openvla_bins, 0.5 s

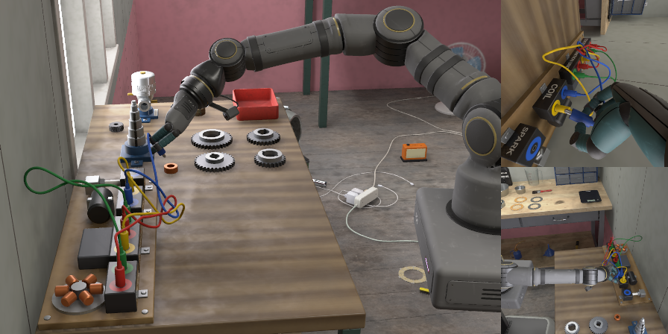R -179 -33 1314, -71 62 33, -12 36 -93, 2, tips 14 27 90, 16 47 91, 6 37 52. Camera 645, 0 -90 -43

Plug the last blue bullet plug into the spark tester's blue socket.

103 136 160 151 110 151 0 128 126 129 127 131 130 128 128 128
